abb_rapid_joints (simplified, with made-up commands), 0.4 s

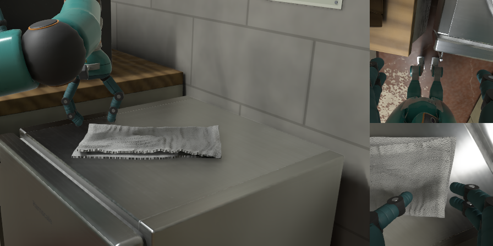R joints 121 74 -74 97 -81 96 94, 552 -245 914, 5 -5 -100, -72 69 -7, 52, tips 0 -36 145, 12 34 146, -12 34 147. L joints 151 42 -79 86 -58 99 -10, 438 -27 1057, 0 0 -100, 0 -100 0, 126, tips 0 75 145, 12 -74 147, -12 -74 147. Torso joints 339. Camera -43 -1039 1256, 70 63 -34, 68 -74 3
T_ROB_R: MoveAbsJ [121.1,74.1,-74.4,96.8,-81.1,96.0,94.0], v10, fine, tool0;
T_ROB_R: g_MoveTo 52.4;
T_ROB_R: Set_thumb [0.0,-35.6,145.1];
T_ROB_R: Set_index [11.5,33.8,146.3];
T_ROB_R: Set_middle [-11.5,33.9,146.5];
T_ROB_L: MoveAbsJ [150.7,41.8,-79.0,86.1,-57.7,99.3,-9.8], v10, fine, tool0;
T_ROB_L: g_MoveTo 126.1;
T_ROB_L: Set_thumb [0.0,75.1,145.4];
T_ROB_L: Set_index [11.5,-74.0,146.6];
T_ROB_L: Set_middle [-11.5,-74.0,146.6];
Set_torso [339.3];

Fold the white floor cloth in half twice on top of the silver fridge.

T_ROB_R: MoveAbsJ [120.8,73.9,-74.6,97.8,-81.2,95.7,97.1], v20, fine, tool0;
T_ROB_R: g_MoveTo 52.7;
T_ROB_R: Set_thumb [0.0,-36.2,145.3];
T_ROB_R: Set_index [11.5,33.9,146.4];
T_ROB_R: Set_middle [-11.5,34.4,146.6];
